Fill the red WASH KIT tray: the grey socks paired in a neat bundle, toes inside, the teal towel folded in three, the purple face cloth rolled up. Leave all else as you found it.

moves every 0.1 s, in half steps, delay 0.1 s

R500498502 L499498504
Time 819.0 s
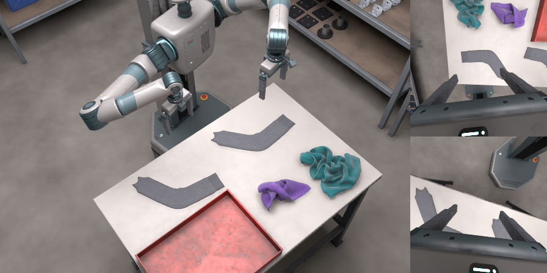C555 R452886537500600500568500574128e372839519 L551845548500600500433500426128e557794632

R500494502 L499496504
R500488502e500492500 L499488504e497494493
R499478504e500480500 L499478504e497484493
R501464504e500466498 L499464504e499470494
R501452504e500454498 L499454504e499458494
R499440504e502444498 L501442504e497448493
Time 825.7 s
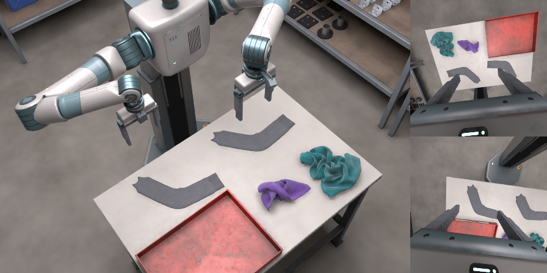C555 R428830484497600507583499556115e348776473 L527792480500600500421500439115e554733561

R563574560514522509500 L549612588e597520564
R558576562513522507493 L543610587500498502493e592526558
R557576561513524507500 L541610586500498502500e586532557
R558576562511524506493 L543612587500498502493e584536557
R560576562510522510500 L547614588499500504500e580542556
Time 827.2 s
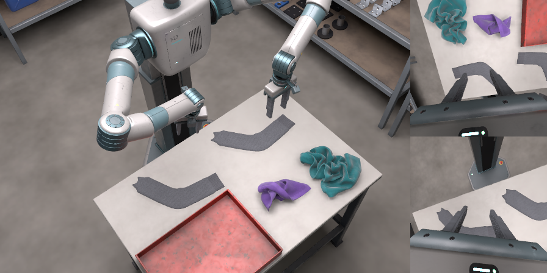C555 R464876519484597516598514514061e417781453 L555859528496600497422495438061e597757597

R561576560483524494493 L545612585500500502493e558604572
R560576562484524490500 L545614585e559622580
R560574562486524489493 L545612585498498502493
R561574560489524485500 L545614585e542614591
R559576560491524486494 L543612585498498502494e530610588
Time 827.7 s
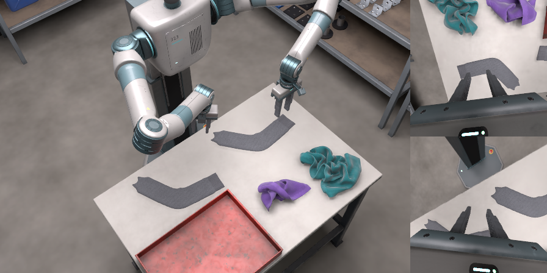C555 R476891530491599507599510497047e442793457 L565882544495600496422493438047e608778613

R559576560491524484500 L544612583
R559576560491524484493 L544612583498500502493e516592589
R559576560491524484500 L546614583e510586586
R555572557491522486500 L542608581e502590586
R540552541494516489500 L530578560e500568566
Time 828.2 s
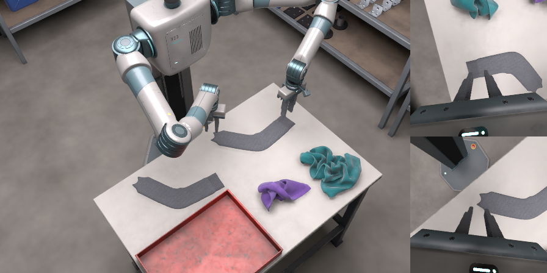C555 R488906541501600502598500481034e459812465 L573905560493600495422491438034e611796631

R524528523 L517542534e498544538
Le499518514
hold
hold
hold
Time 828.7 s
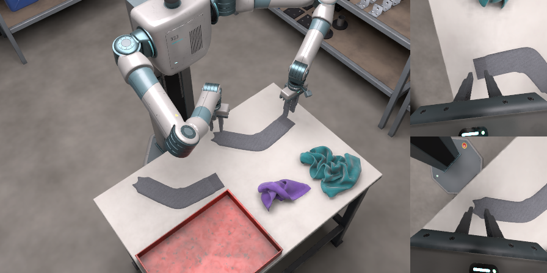C555 R491910544504600500597496477034e462817468 L576910564493600494422491438034e611802636

hold
L498498502
R496498501 L496496501
hold
R496498501 L496496501
hold
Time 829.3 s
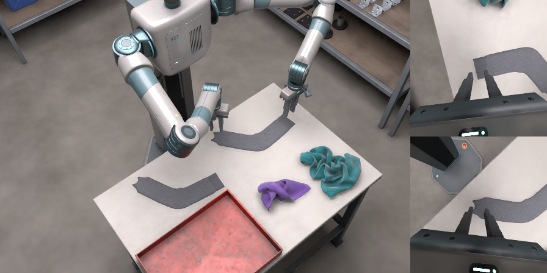C555 R491910544504600501597496477034e462817468 L576910565493600494422491438034e611802636

hold
R496536499497500495500 L495534497
R497570497495502493500 L491568492
R495588497495502493500 L490586492
R497578495497502493500 L491578492
R497554497497500495500 L495554497
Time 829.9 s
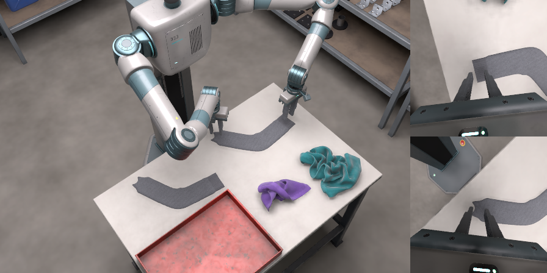C555 R491919544507600499597493476034e460826470 L575919564493600495422492437034e611808632

R498532500e497520505 L496532499
hold
R498516502500500500490 L498514502500502502490
R498516502500500500490 L498514502500502502490
R500514498500500500490 L493514496497502503490
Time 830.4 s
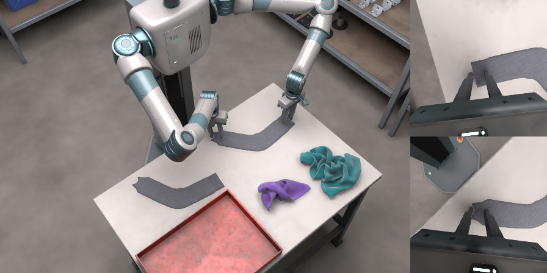C555 R490923544508600498597492477024e459828470 L576923564495600496422493438025e610809630

R502514498500502498490 L491514496497500503490
R503514497498502498492 L491514496497500503490
R501514496498502500493 L493514496497500503492
R497514497498500500495 L492514498497500503493
hold
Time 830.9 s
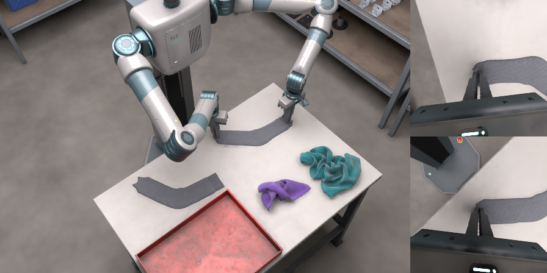C555 R491923544509600498597491476005e459828470 L575923563494600495422492438006e610809630

L498514502500500500495
hold
hold
hold
hold
hold
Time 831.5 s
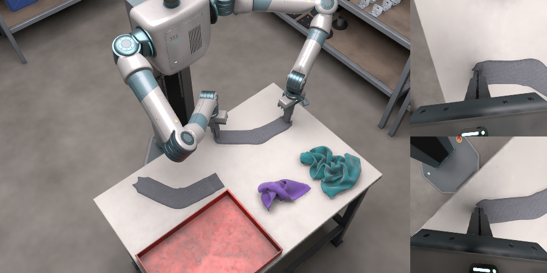C555 R491923544510599498597490477003e459828470 L575923563493600494422491438003e610810631

R514486493 L482486490e502488482
R532456486 L466456476
R535422479 L451422463
R520394474 L444394457500500500500
R495380468502500502500e483388466 L440378456
R471376461503500505500 L438374454
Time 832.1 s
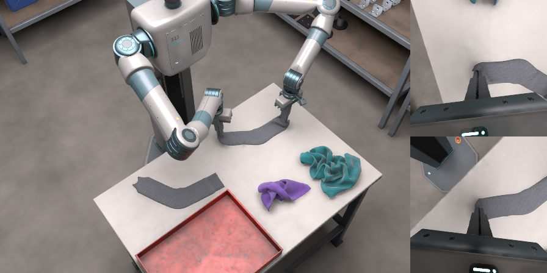C555 R496912541509600498597491476002e460816467 L568912557493600494422491438002e611803625

R453386451507500508500 L434384445e496442432
R440400444508502510500e444424468 L430402436502502500500e490446414
R426426435508504512500e439450471 L420426424500504502500e482460394
R413448426510506512500 L412448414500506502500
R405470416510506512500e350440454 L405468400500508502500
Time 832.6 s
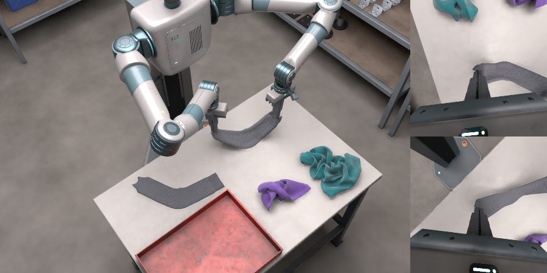C555 R486893531502600500597498475002e444799458 L555893546493600494422491439002e609794609

R400482411512508511500e333448460 L401484391500508502500
R394494412510508508500e324460471 L395494388500508502500
R390498413511508506500 L395498388498508502500
R390500413510508502500 L393498387498510502500
R390498413509508498500 L395498390498510502500
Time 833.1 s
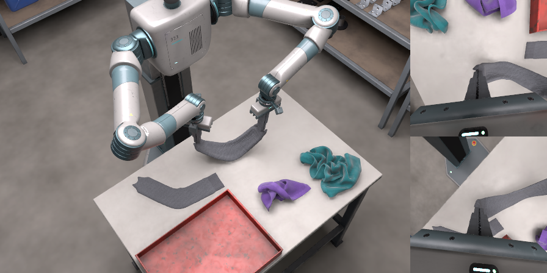C555 R467890513497600508595505470002e408792452 L536890524492600495418490443002e598794580

R390498413503508495500e292492527 L395498390498510502500e420514375
R392498412500510492500e296498545 L395498390498508502500e415512382
R392500414493510492500e299516559 L395498390495508503500e406514392
R392500414489510494500e311526570 L397498390495508503500e404516394
R392500412487510495500 L397498390495510503500
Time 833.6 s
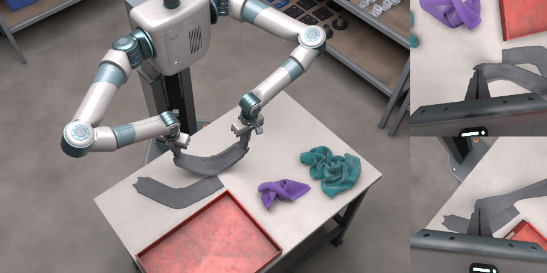C555 R445890495502599510594501465002e367793460 L516890502490599495415489448002e581797557

R394498412484510497500 L397498390498510502500
R392498412484510497500 L397498390498510502500
R394498414485510495500 L399500390498508502500e381522417
R393500416487510495500 L400500393496508501500e379524425
R400506421489510496500 L405504400495508503500e383526436
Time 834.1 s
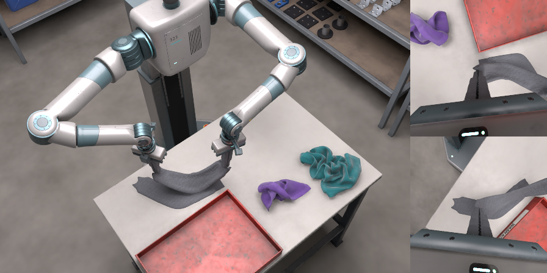C555 R425890477507600501591494459002e337797479 L496890480489599495412488454002e559801540

R415520437 L421520420495508505500e400536450
R436538456 L443538443494506507500
R461560481498504502500 L469562473494504511500
R481574502 L490578500491502512500
R493582523 L504586521490500518500
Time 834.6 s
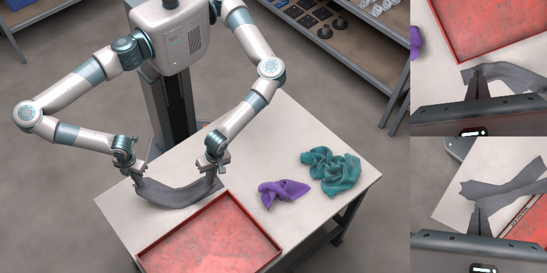C555 R410897467508600497589491456002e328800488 L483896466485599493411483458002e547810535

R501580535 L513588535487500522500
R506566546501500504500 L514584550488500526500e572576556
R513546552504500509500e546512457 L514574560486500526500
R528518551508500518500 L514562568489500524500
R542496544513500525500 L514548570489500522500
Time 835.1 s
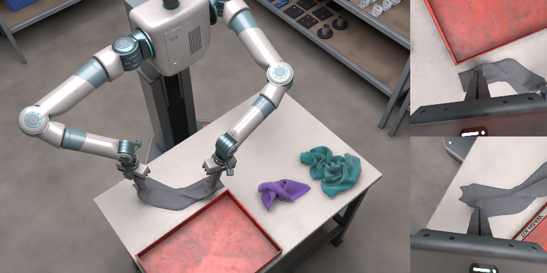C555 R411910474505600497589495455002e335802481 L485913474470594485415467459002e561823545

R559476523516500532500 L510536559
R570468499519500535500 L505524542496500511500
R580476478520500539500 L503512525
R585492465520500539500 L501506515
R588516461520500541500 L500502508
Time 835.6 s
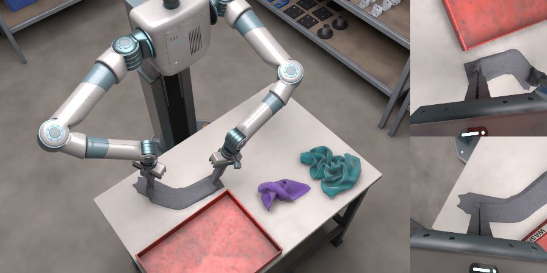C555 R423907475483598509588519456002e363802462 L486919483462591481418458461002e568829553

R586534463518500539500
R578550468515500534500
R565554473513500527520 L499498504500500500520
R547540481 L503496505
R531518488503500507517 L507490508500500498531
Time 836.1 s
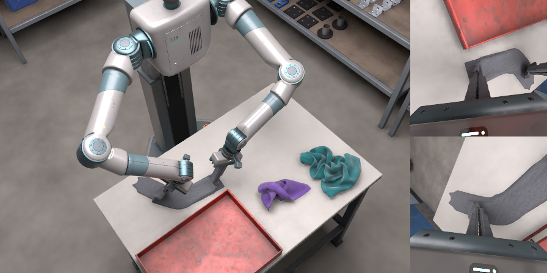C555 R438915468460589520580545460022e395809453 L486920483462591482418458461017e568829553

R524488491498500498500 L516476512501500496500
R520466492495500493500e498476498 L523458515504500493500
R515446495491500484500 L531440517504500489500
R504438501488500479500 L533432517507500487500
R468448518485500472500 L527442516
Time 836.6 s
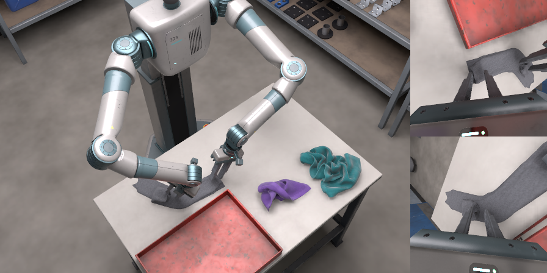C555 R443911466463591519581542459034e393805453 L490913485466592483417462460033e571822553

R431464536484500468500 L516462512504500493500
R399480554483500466500
R382488563483500466500 L503490505
R377492568483500466500
R377492570483500466500
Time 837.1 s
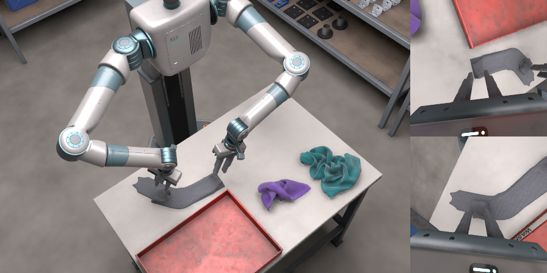C555 R427906473483598508588519456034e358802465 L493907486469594485415466459033e573818552

R379492570483500466500
R383492567483500466500
R413494551487500475500
R449494530
hold
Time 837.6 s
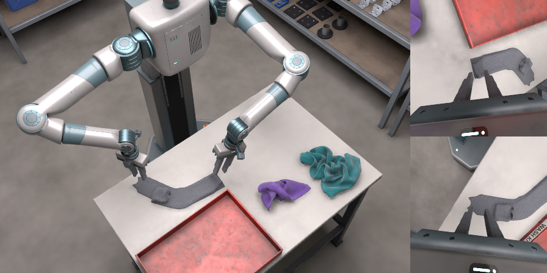C555 R405905485505600497589494455034e325801492 L493907487470594485415466459033e573818553

hold
hold
R499498504
hold
hold
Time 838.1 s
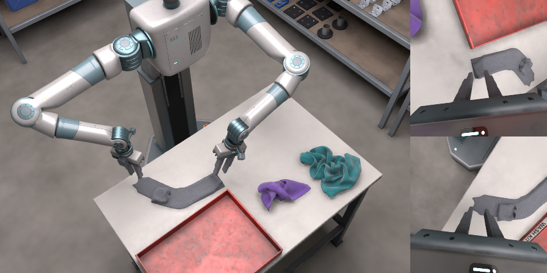C555 R404905485506600497589493455034e323800494 L493907486469594485415466459033e573818552

R501498504
L501498504
R501498504
hold
hold
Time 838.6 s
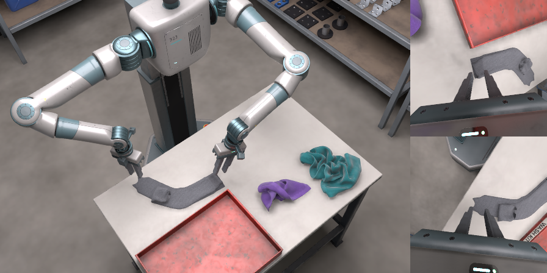C555 R404905485506600497589493455034e324800494 L493907487469594485415466459033e573818553

hold
hold
R502534502
R503566503500502500500
R503584503
